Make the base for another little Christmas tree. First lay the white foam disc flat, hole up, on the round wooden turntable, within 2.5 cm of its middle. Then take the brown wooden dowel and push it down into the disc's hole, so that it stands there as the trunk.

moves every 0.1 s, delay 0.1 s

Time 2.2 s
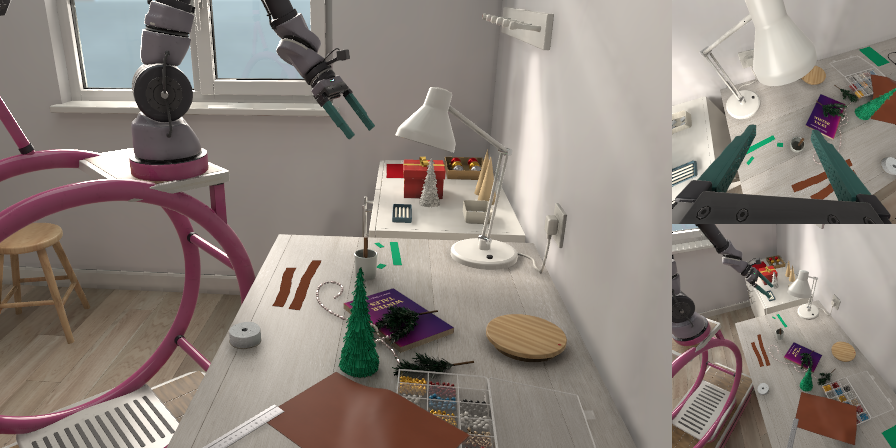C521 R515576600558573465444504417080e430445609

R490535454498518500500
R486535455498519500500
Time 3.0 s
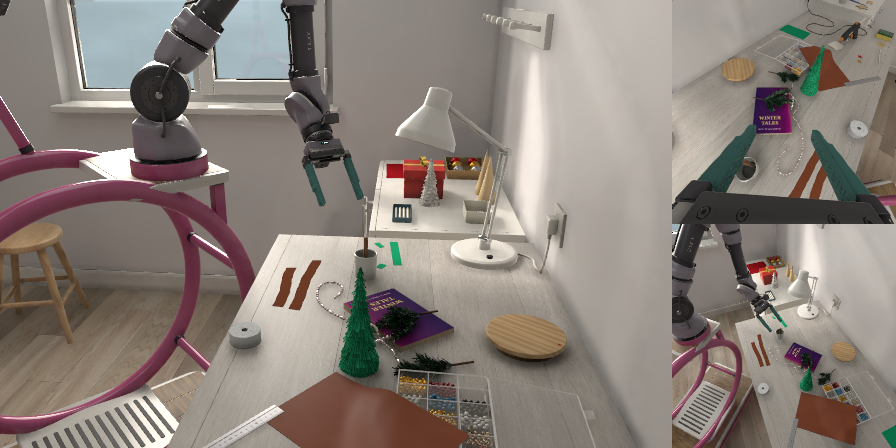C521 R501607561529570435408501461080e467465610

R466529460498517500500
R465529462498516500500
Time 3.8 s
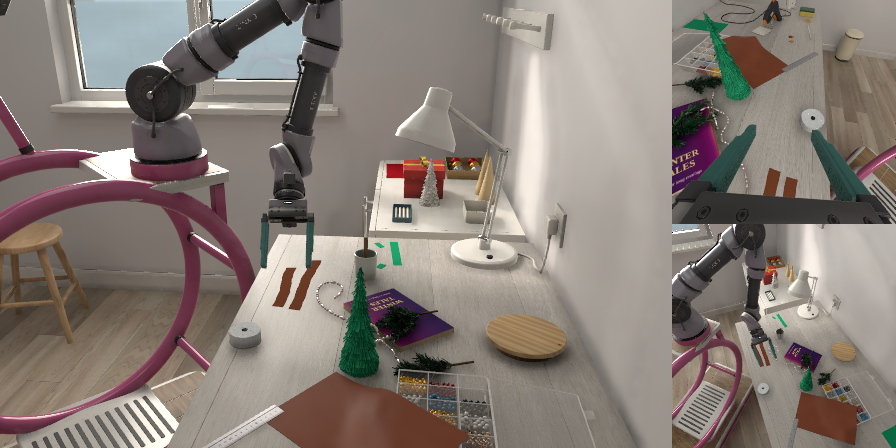C521 R471631529497567426400500504080e492492588

R470518475499509500500
R474514479499507500500
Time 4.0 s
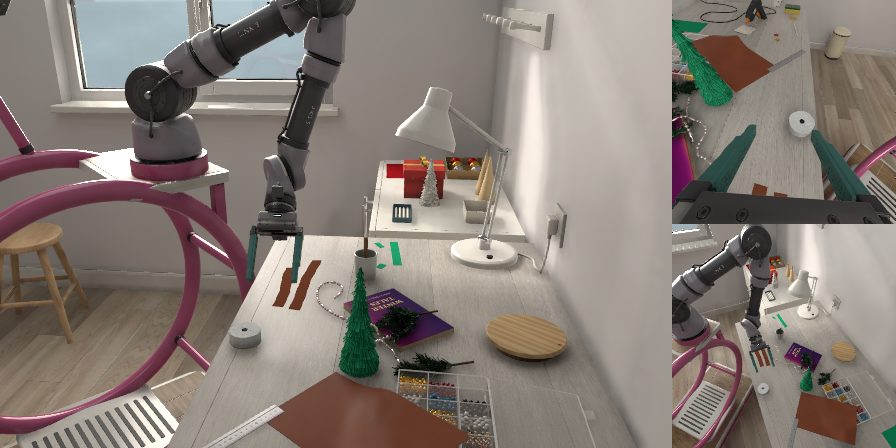C521 R466635525493567426400500510080e494498581

R480510485500505500500
R485507490500503500500
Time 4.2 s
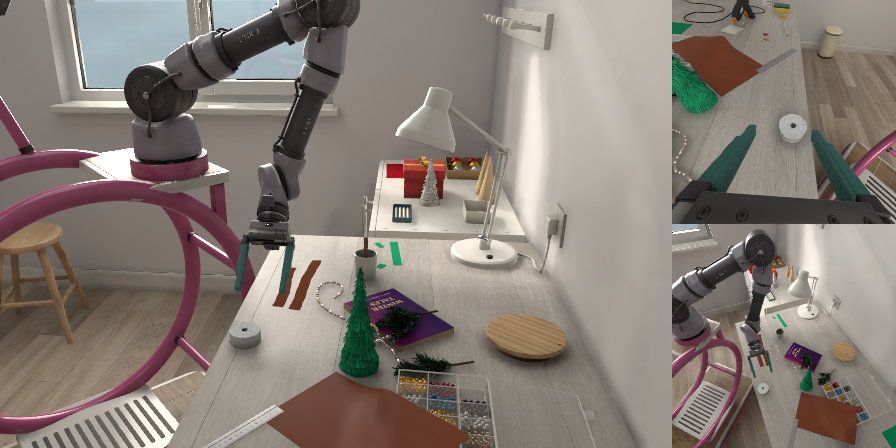C521 R459639520488566426401500516080e496503576

R491504494
R495502497
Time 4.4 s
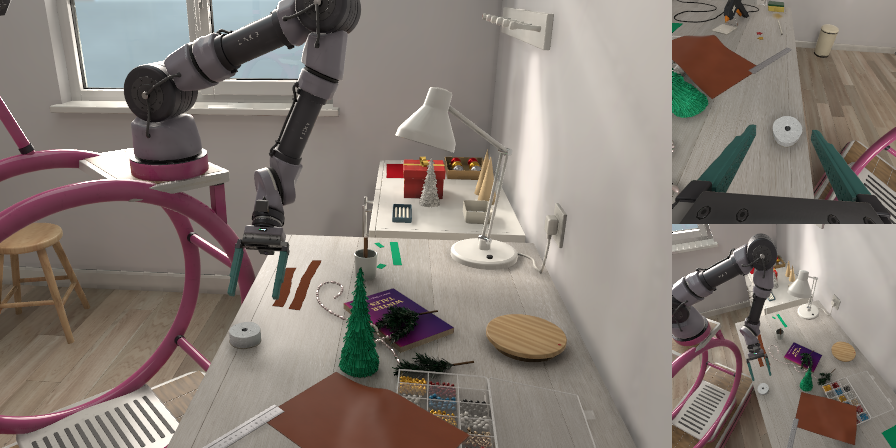C521 R457640518487566426402500518080e496505572

R497500498
hold
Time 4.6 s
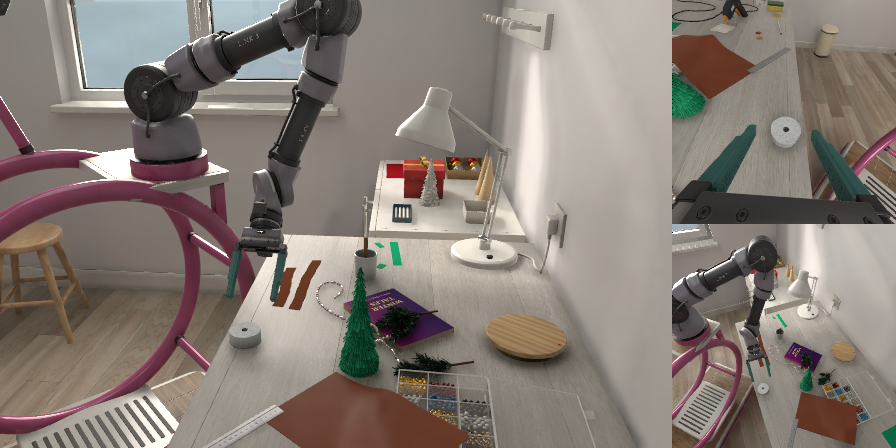C521 R456641517487566426402500518080e496507571

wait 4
R499498501
hold
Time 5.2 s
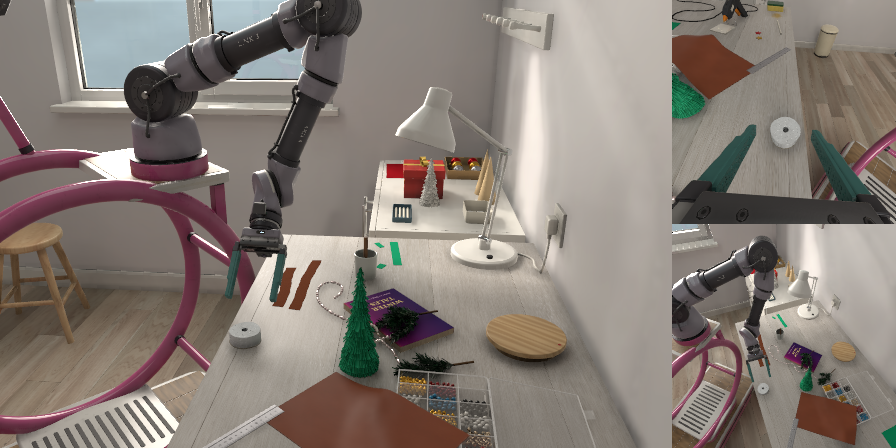C521 R456641517487566426402500518080e496507571

hold
R499500499
R497507494
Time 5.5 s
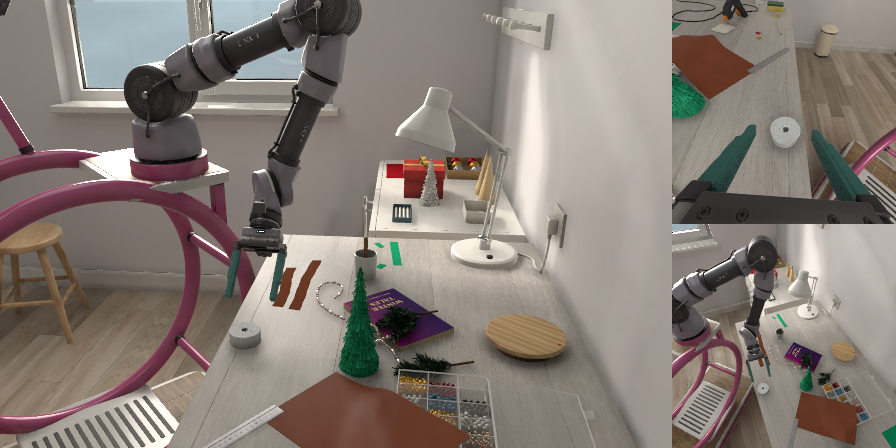C521 R456640517487566426402500518080e496506571

R495515489
R493522485
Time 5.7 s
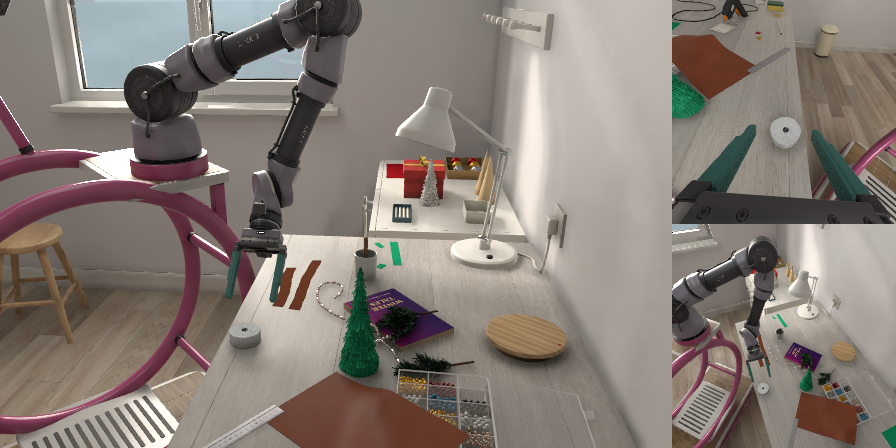C521 R456641516487566426402500518080e496508570

R493525483500500500490
R494524484
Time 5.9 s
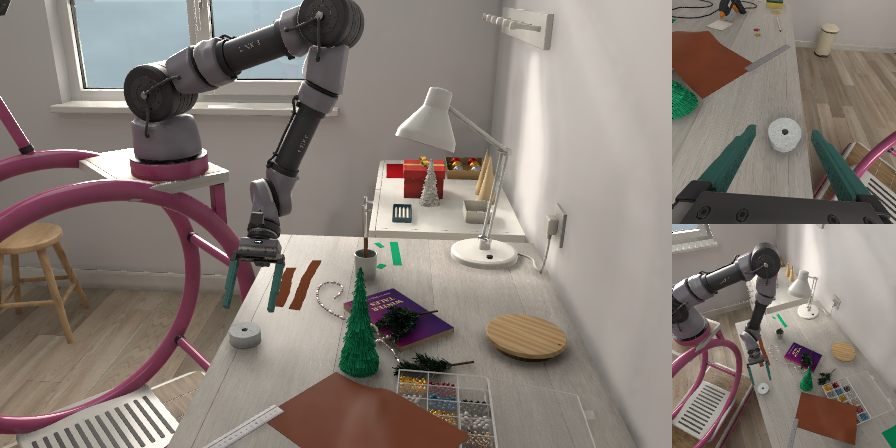C521 R455645514487566426402500518080e497513567

R495521488
R497515493
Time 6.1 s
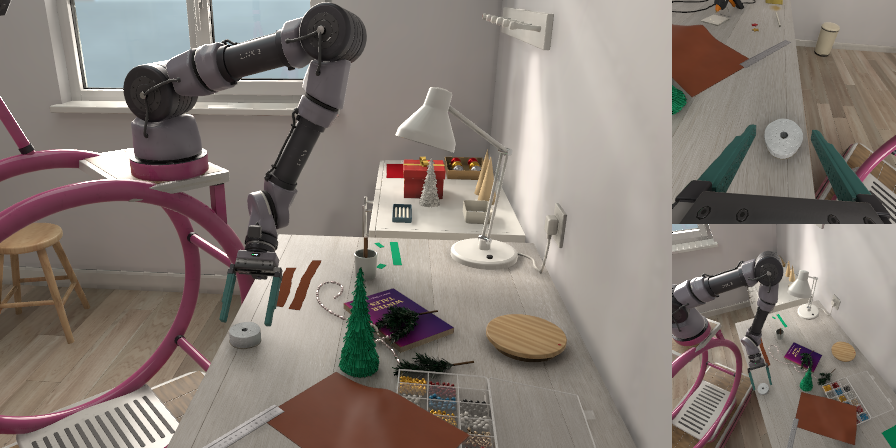C521 R454652510486566426402500518080e498519563

R498509496
R498504498
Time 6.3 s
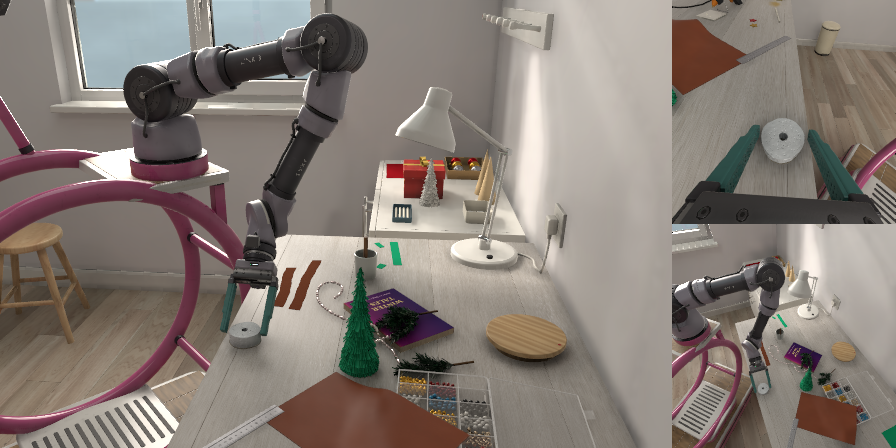C521 R453655508487566426402500518070e499524561

R499501499
hold
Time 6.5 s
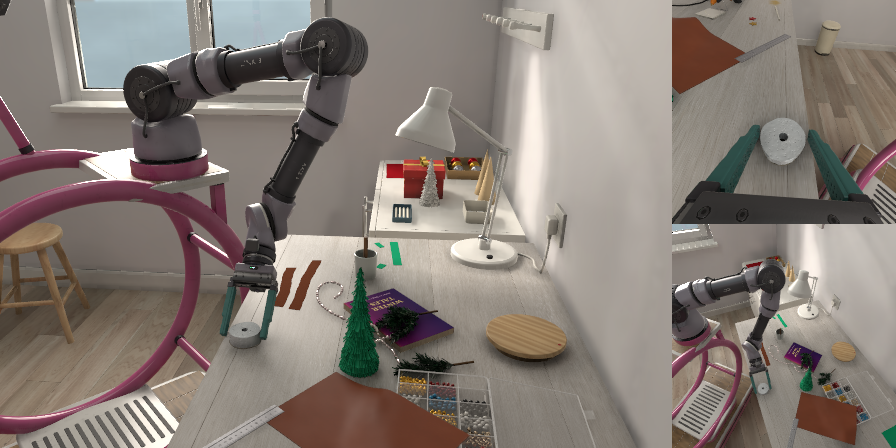C521 R453656507487566426402500518070e499525560

hold
hold
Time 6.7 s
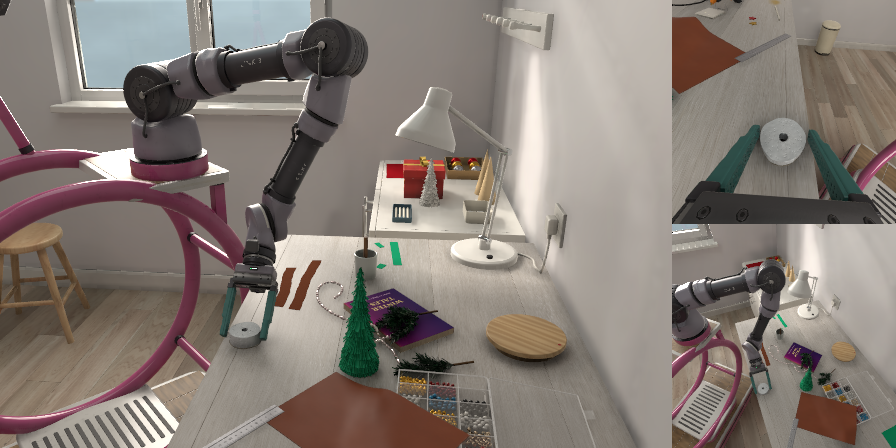C521 R453657507487566426402500518070e499525560

hold
R499499500500500500497
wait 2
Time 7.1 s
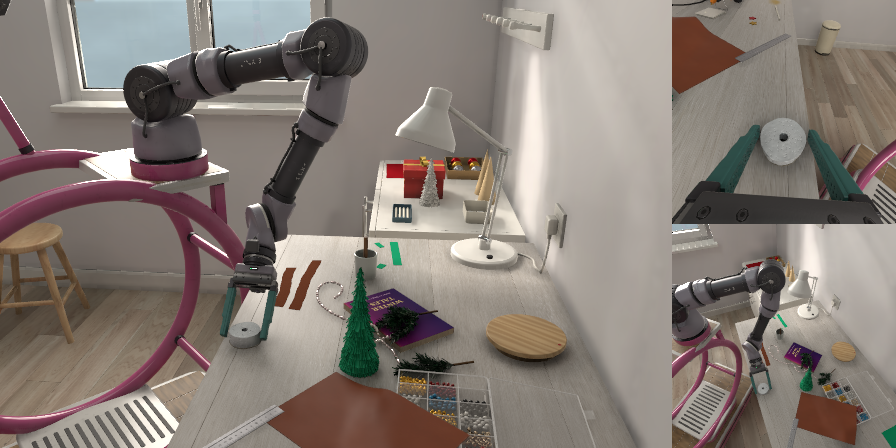C521 R453657507487566426402500518070e499525560

R499499501500500499497
hold
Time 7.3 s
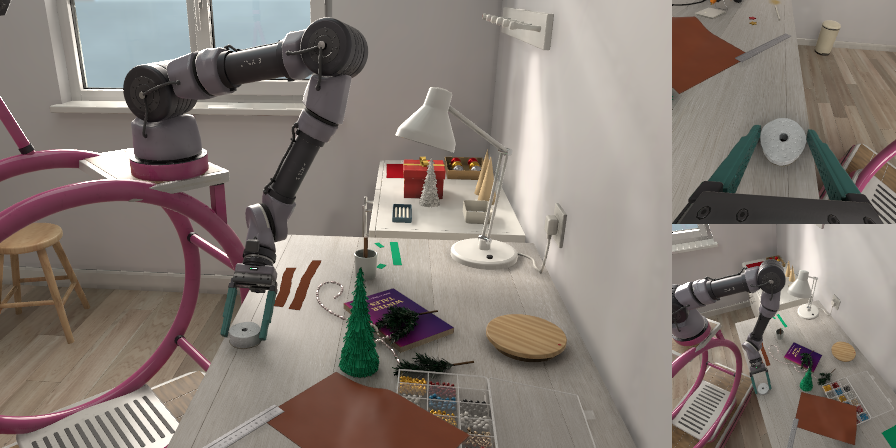C521 R453657507487566426402500518064e499525560

R499499500500500500497
hold
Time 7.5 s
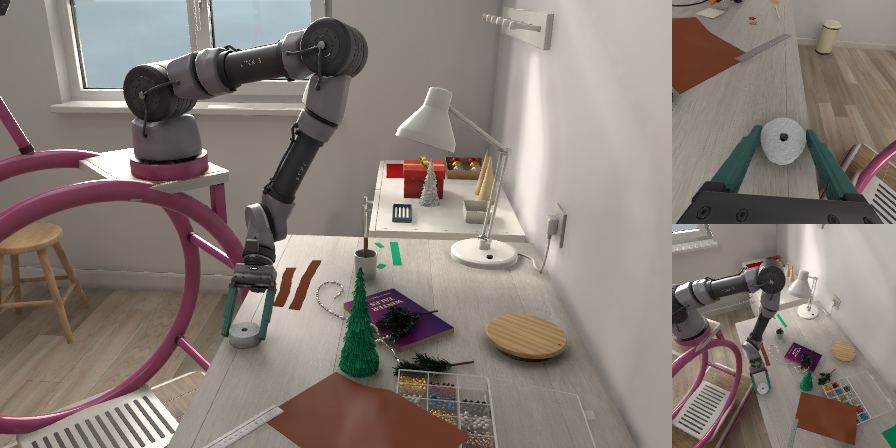C521 R453657507487566426402500518062e499525560

R499499500500500500497
hold
hold
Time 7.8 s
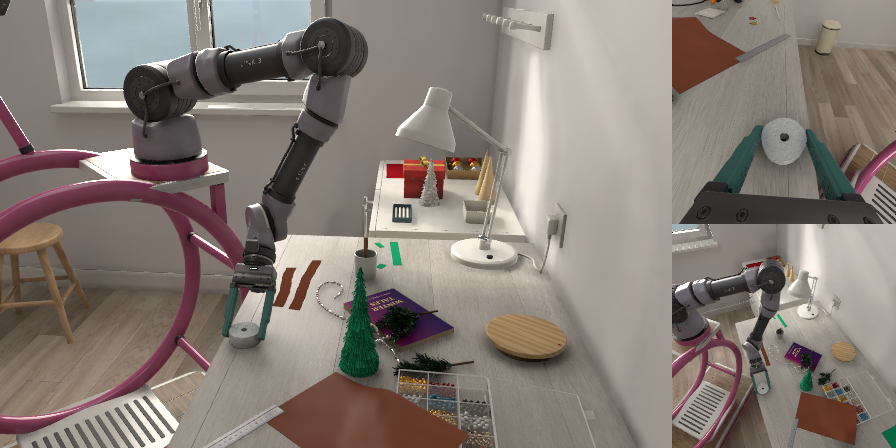C521 R453657507487566426402500518061e499525560

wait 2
R502488501
R507477502
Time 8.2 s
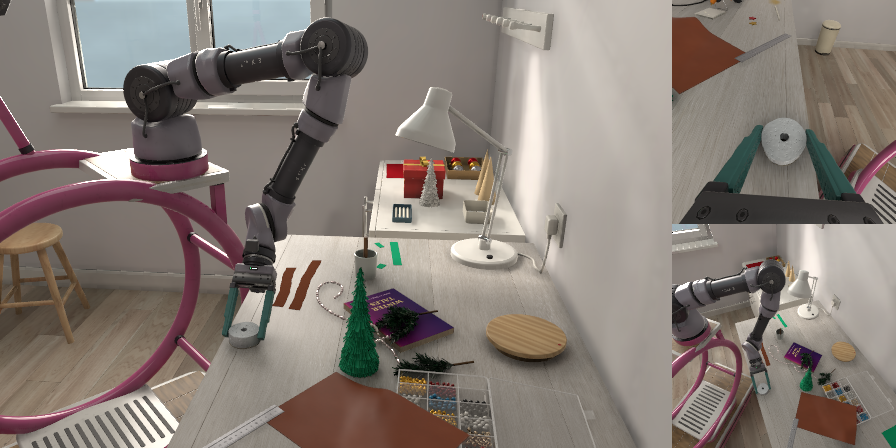C521 R453656507487566426402500518061e499525560

R519470503
R530469505500499500500
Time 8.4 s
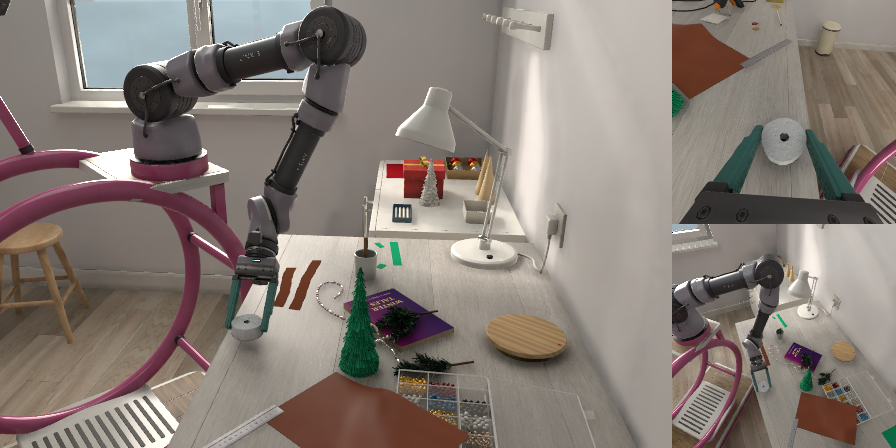C521 R455651508487566426402500518061e498520561

R542470507
R548474508500498500500
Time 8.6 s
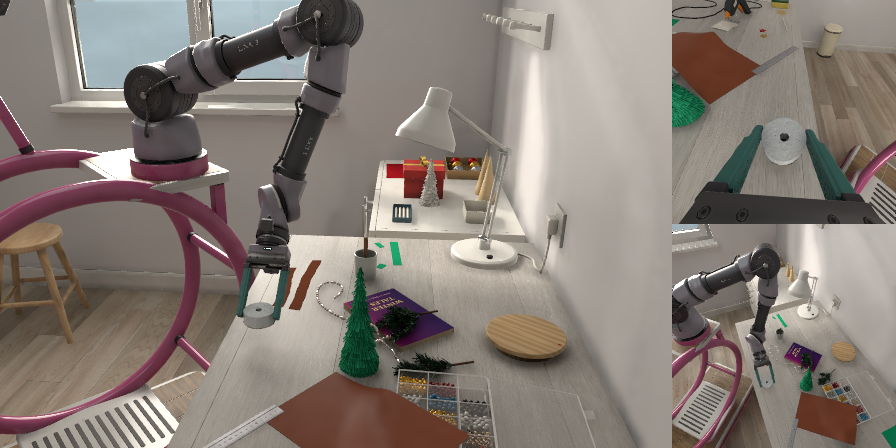C521 R463645509488566426401500517061e497511566

R552478509500497500500
R553481508500497500500
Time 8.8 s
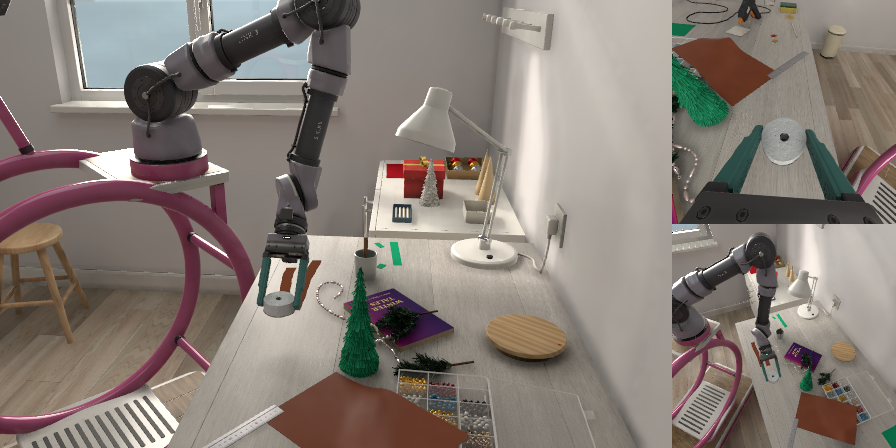C521 R473640510489566426401500515061e495504573

R554482507500497500500
R555482505499497500500
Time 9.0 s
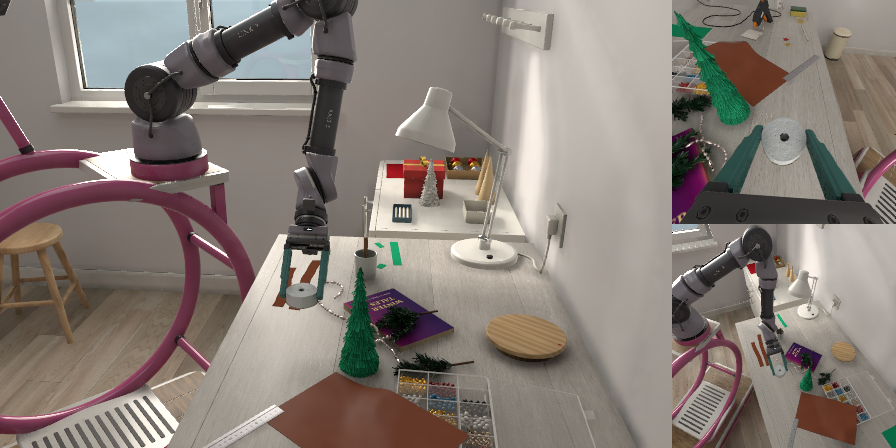C521 R484636512490567426401500513061e495500579

R556482503499493500500e496489514
R556482499500488499500
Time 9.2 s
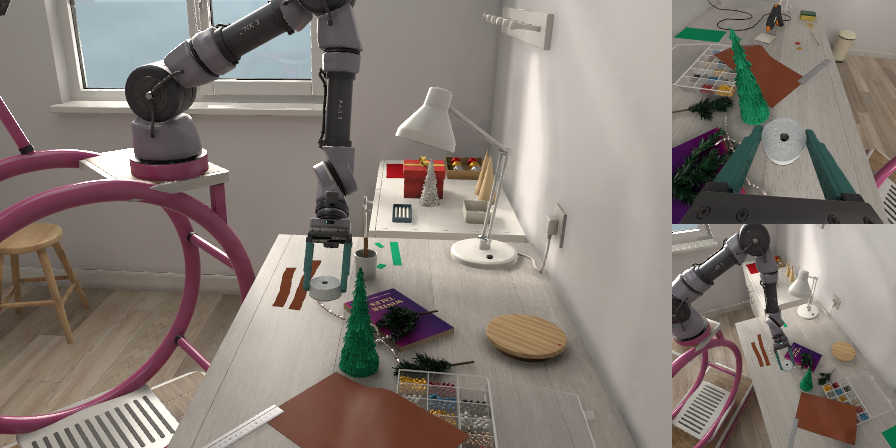C521 R496633513492566425401500510061e494497584

R556481494500484499500
R556481490500483500500
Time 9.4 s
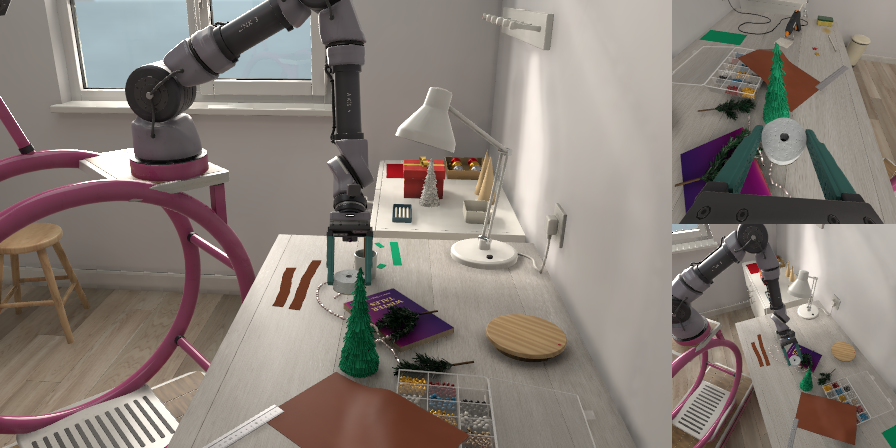C521 R508629512499566425400500501061e493495586

R555482485500482500500
R553484481500481499500
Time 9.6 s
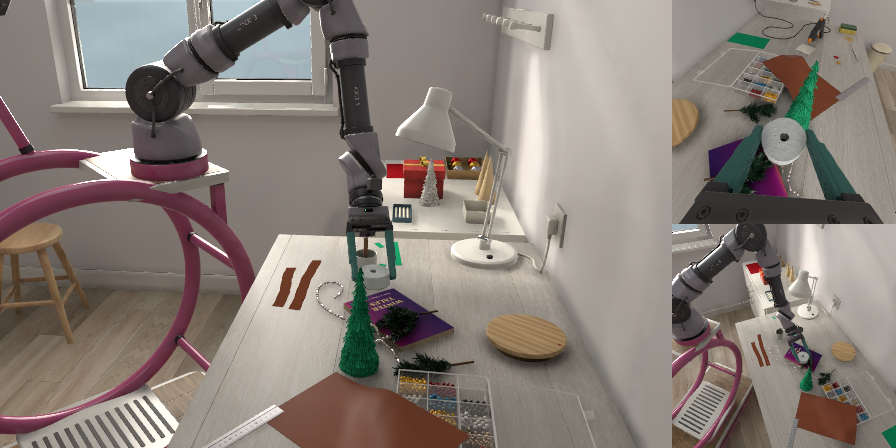C521 R520626509508566426401500489061e492494586

R554490482500481499500
R556496486500482499500
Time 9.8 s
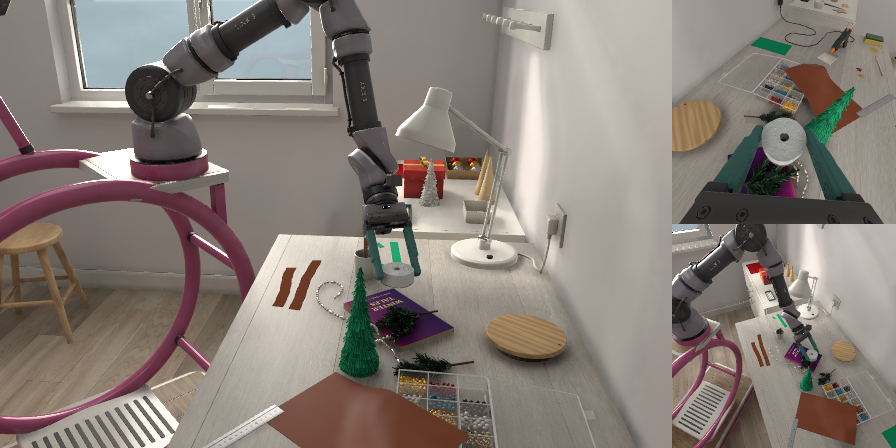C521 R531623505519566428403500475061e492493585

R558503491500482500500
R559507496500482500500
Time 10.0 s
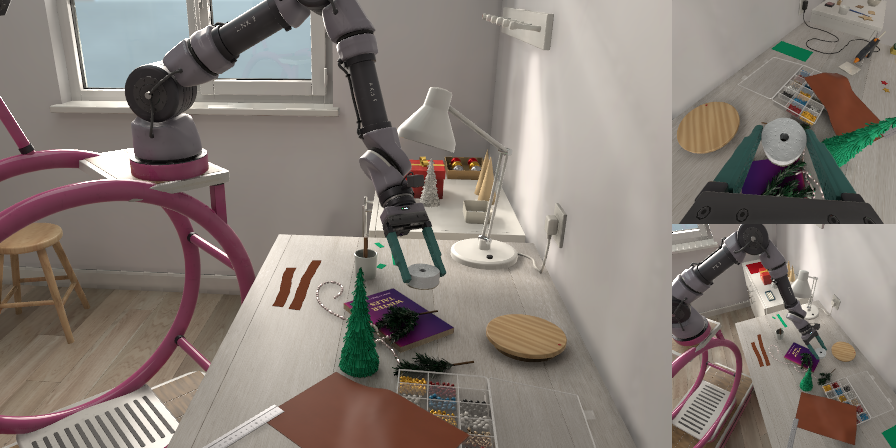C521 R543623502527566430407500463061e492495582

R558512500500482499500
R557515503500482499500
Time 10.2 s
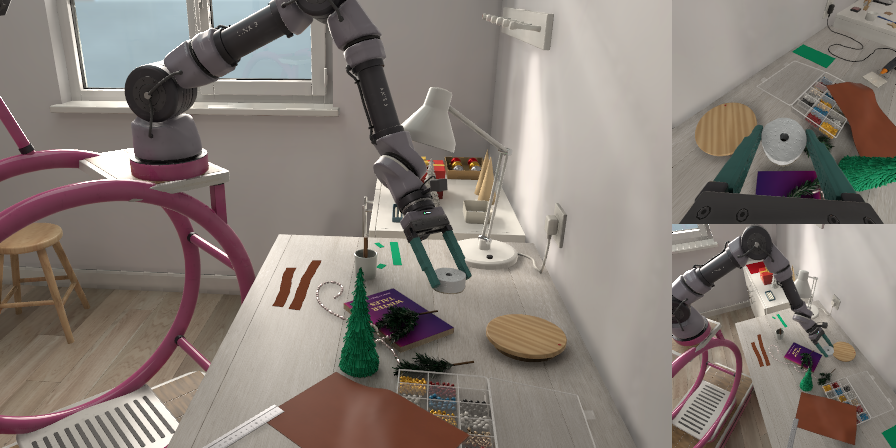C521 R556625501536566434412499452061e494499579

R555518504500483499500
R554520505500484499500
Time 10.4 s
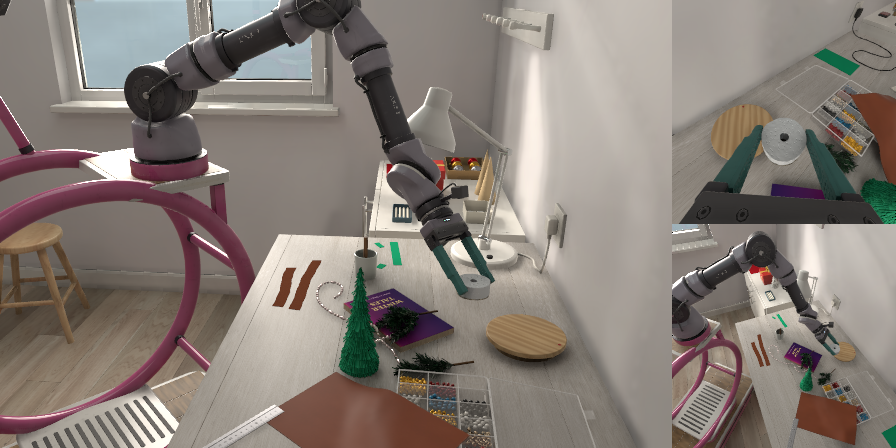C521 R568628501544566439419499441061e496504575

R549521505500486499500
R542521505500487500500
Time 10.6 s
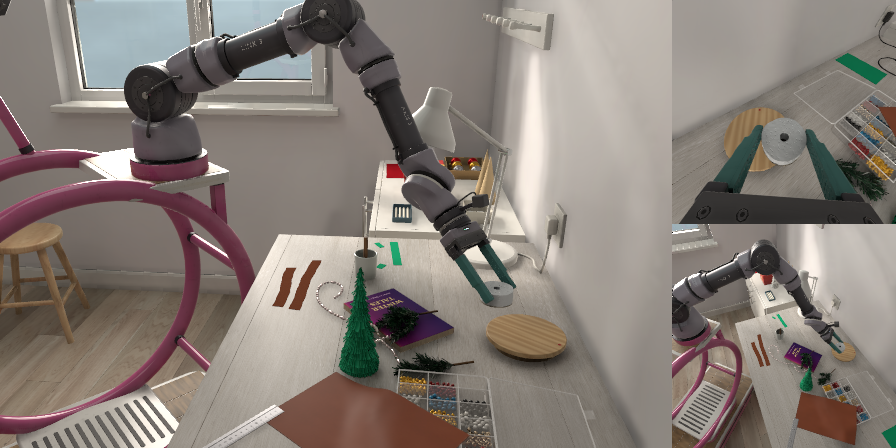C521 R579633502550566444426499433061e498511572

R533520504501489500500
R525519503501492499500
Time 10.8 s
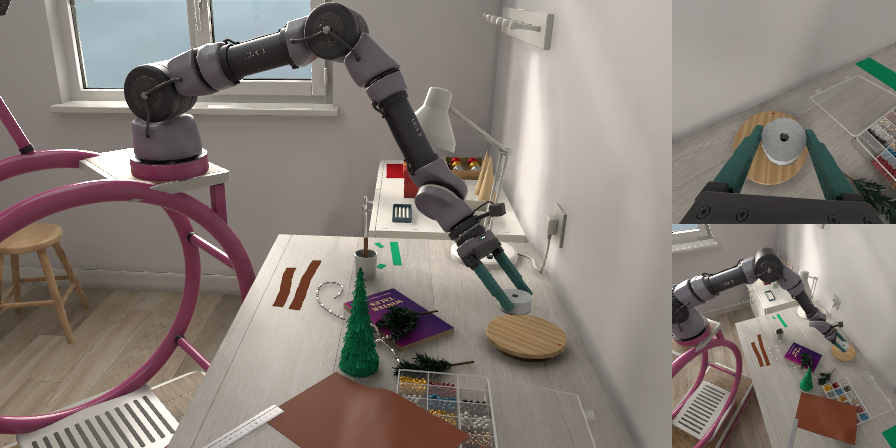C521 R587637503554566449432499427061e500518569

R516516502500494499500
R508512502500496499500
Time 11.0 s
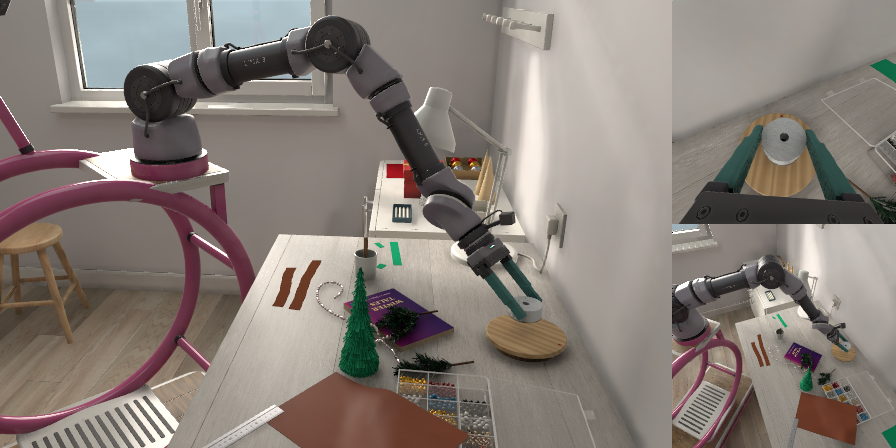C521 R592641503557566452436500423061e500523566

R502506500
R500503500500499500500
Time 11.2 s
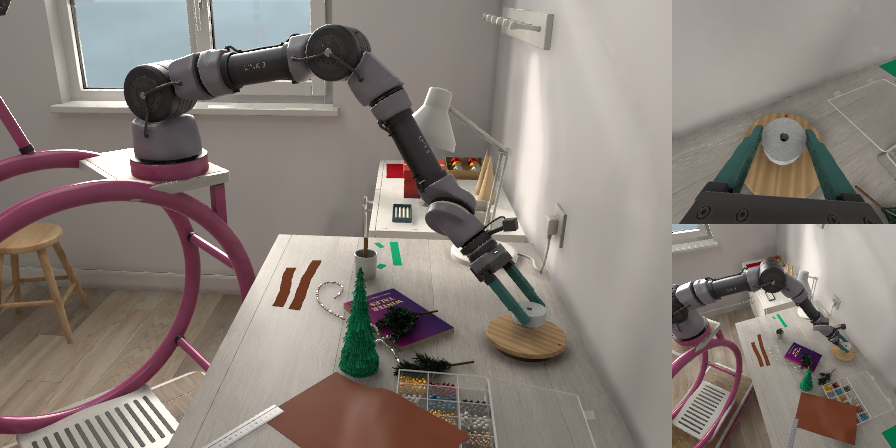C521 R594644503558566453437500422061e501527564

R500501502500499500500
hold
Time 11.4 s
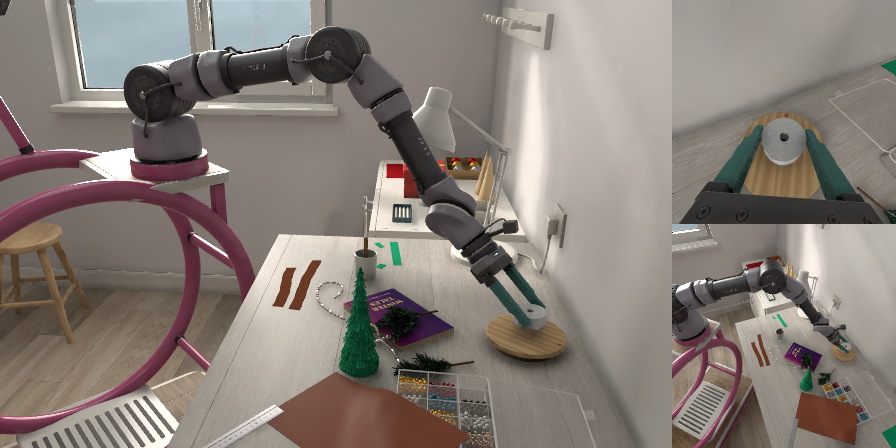C521 R594645503559566453438500422061e501528563

hold
R499498500
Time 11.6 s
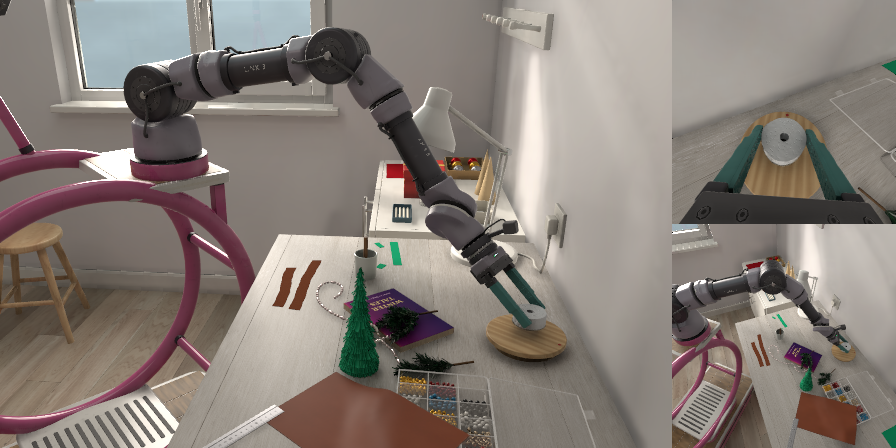C521 R594645503559566454438500421061e501528563

hold
hold
R498498500
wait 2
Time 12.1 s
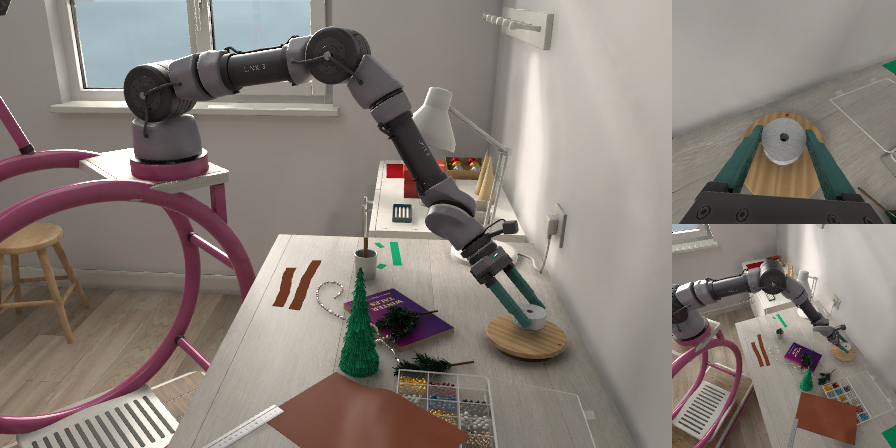C521 R594645503559566454438500421061e500528563

hold
R497503499
R495508499
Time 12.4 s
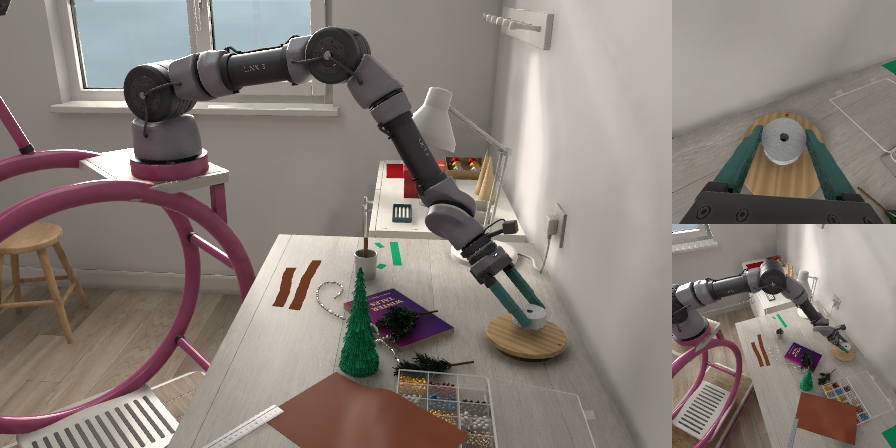C521 R594645503559566454438500421061e500528563

R495510499
R497508499
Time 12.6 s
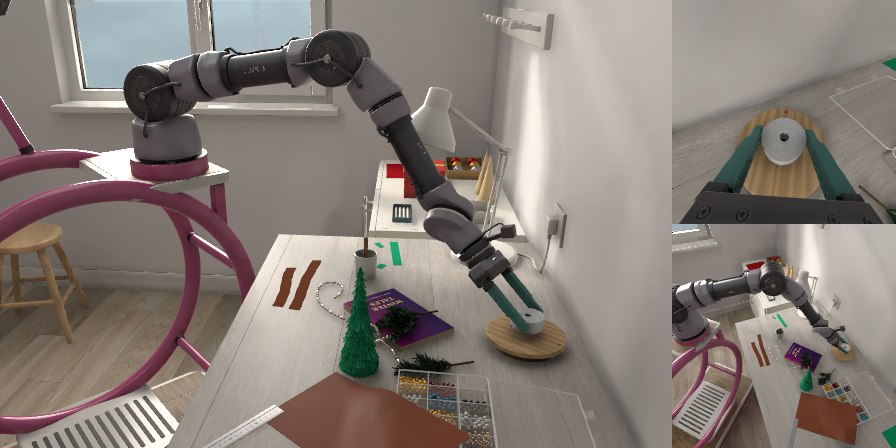C521 R593647503559566454438500421061e500529562

R498506500
R498504500500500500519
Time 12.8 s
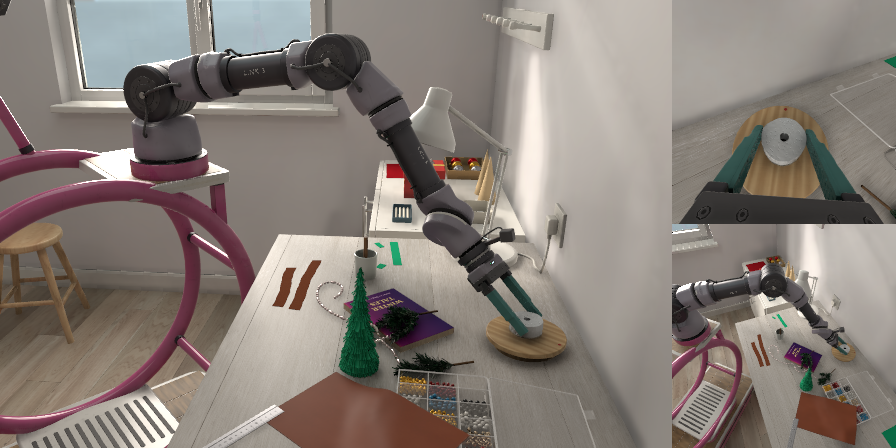C521 R593649503559566454438500421061e500531561

hold
R499499500
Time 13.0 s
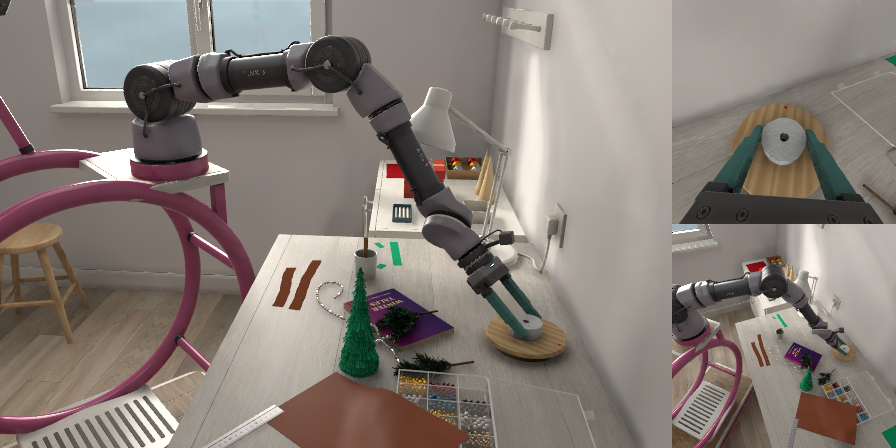C521 R592650503559566454438500421061e500532561

hold
hold
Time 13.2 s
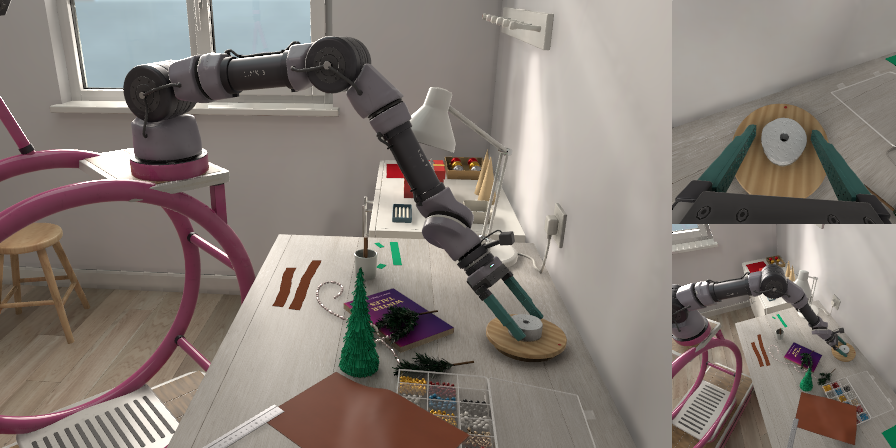C521 R592650503559566454438500421080e501532561

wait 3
R496488502
R492477504500501500500
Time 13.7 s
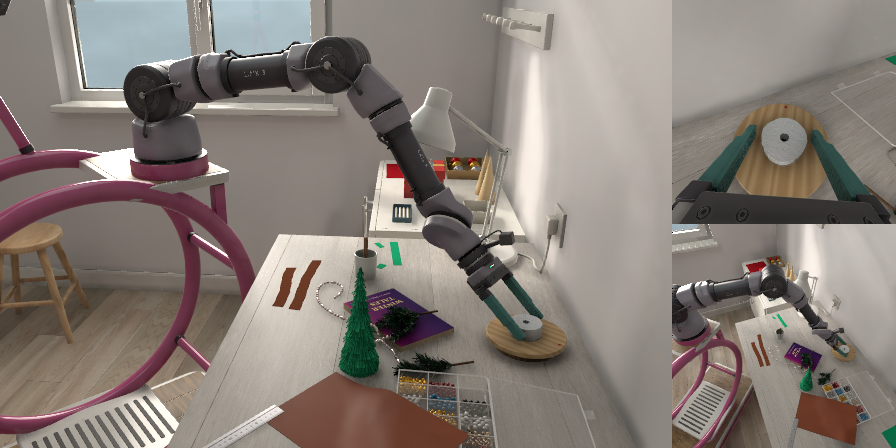C521 R592650503559566454438500421080e501532561

R484467507500503499500
R476465508500505499500
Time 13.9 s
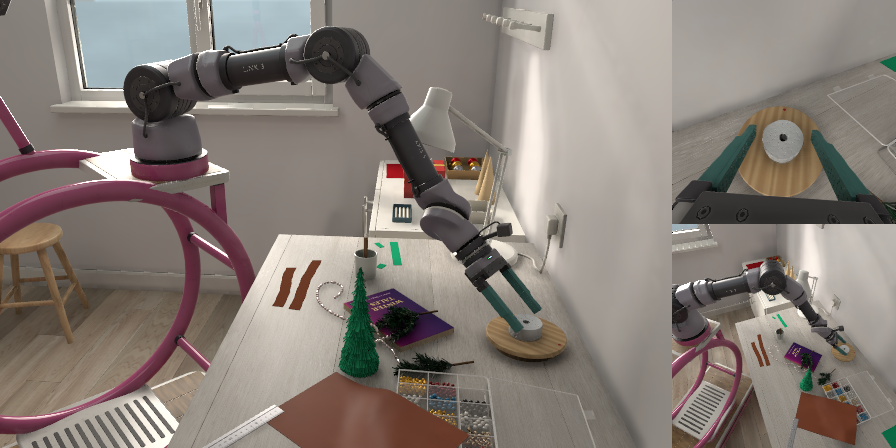C521 R591646504559566453438500422080e500527562

R462470506500508500500
R450480504500510500500
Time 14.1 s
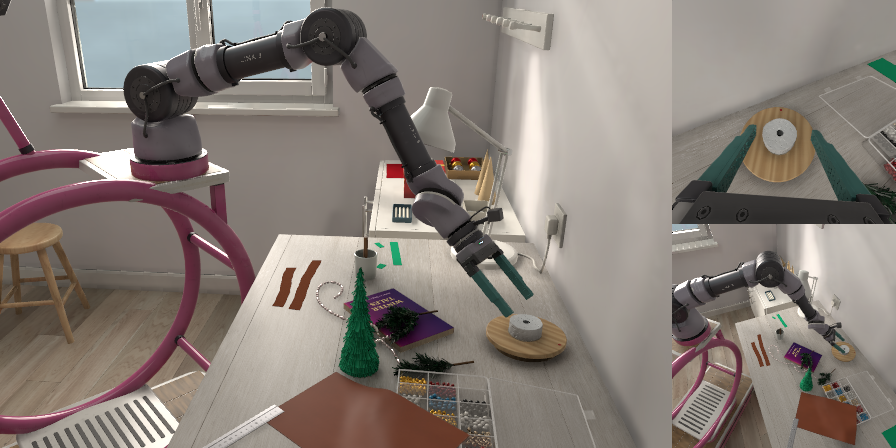C521 R585638506557566451434500425080e498519563

R443487503500511500500
R442489503499511500500
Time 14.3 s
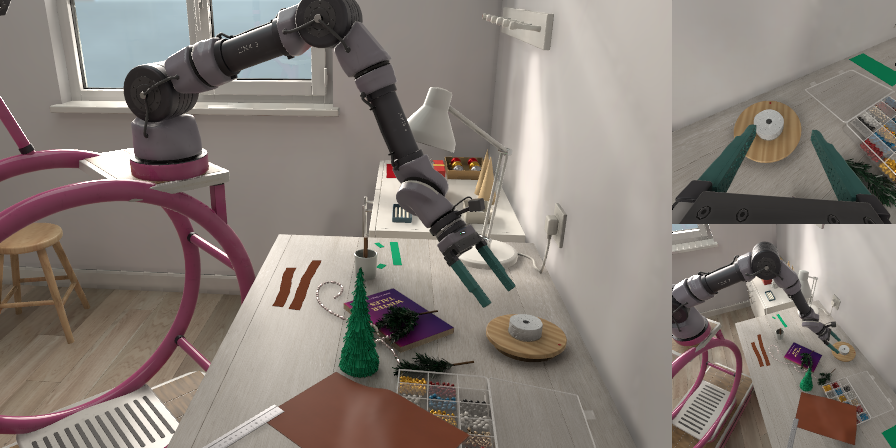C521 R574634507553566447429501430080e496511565

R443491510499511500500
R445493517500510500500
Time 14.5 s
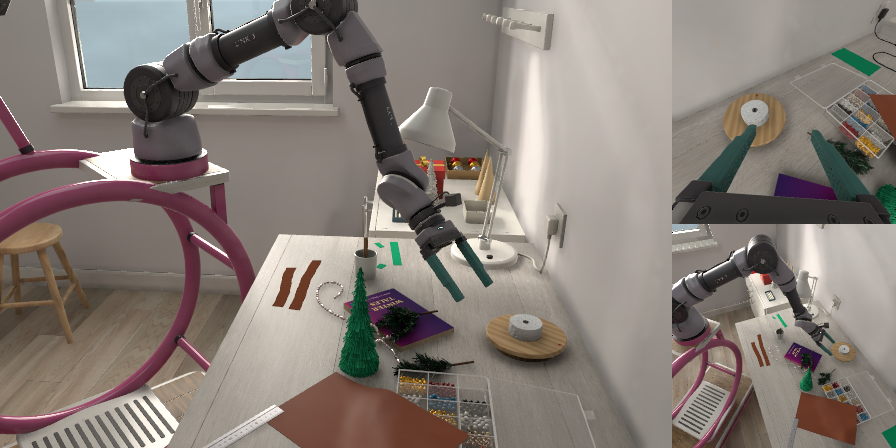C521 R562632508549565442424500435080e494505567

R449495525500509500500
R453497533499507500500
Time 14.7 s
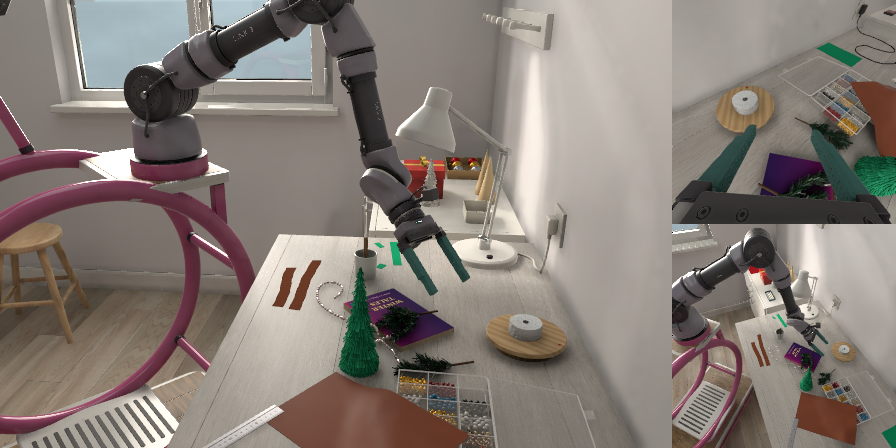C521 R551631512545565439420501441080e492500569

R459498541499505500500
R464499544
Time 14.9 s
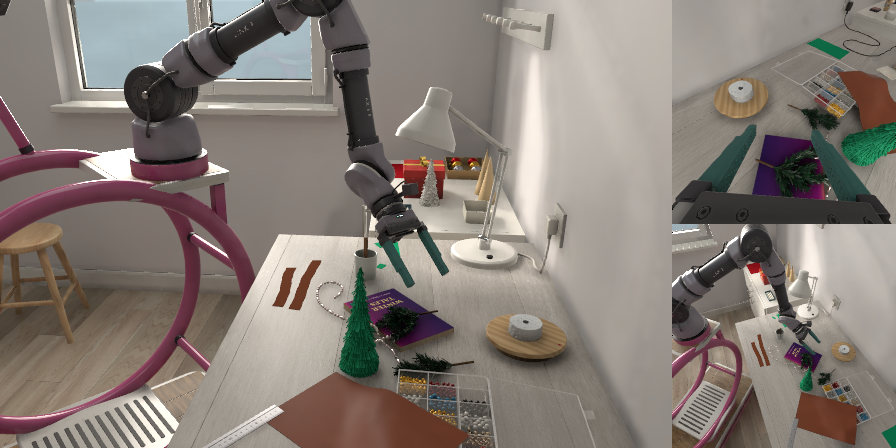C521 R542631520543565437417500444080e492497574

R469499547
R472498549500498500500
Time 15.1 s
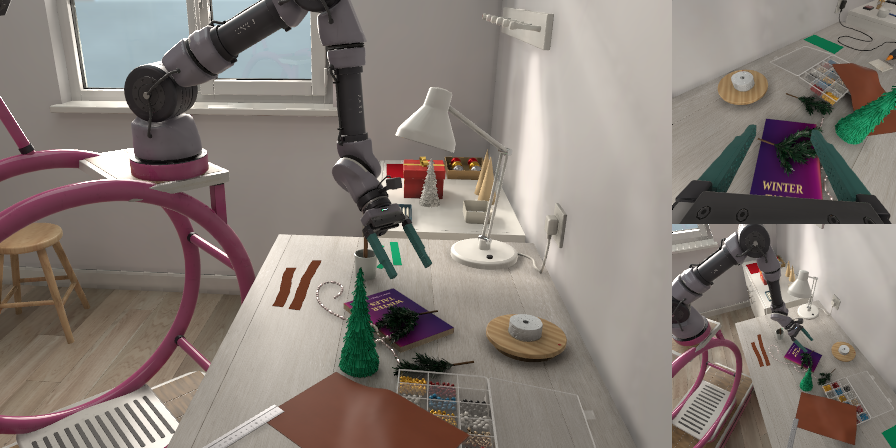C521 R535631529542565436416500445080e492495579

R474496551499496500500
R475496552499496500500
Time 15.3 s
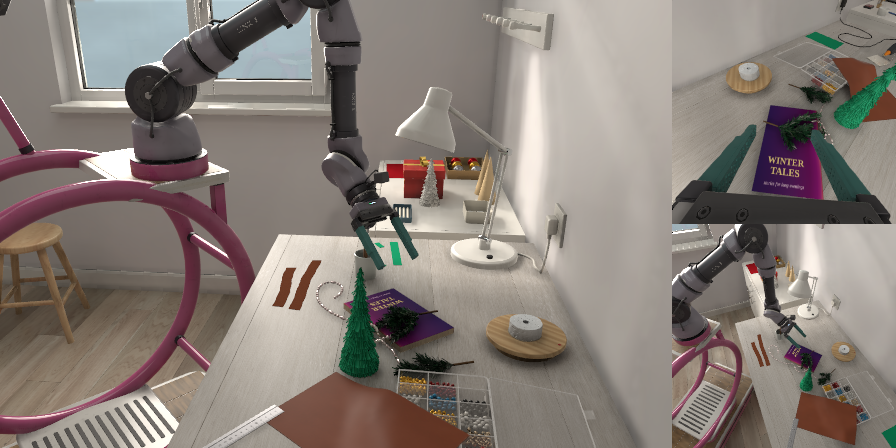C521 R530630540543565437417500444080e492493585

R478495553500496500500
R479493551500496500500
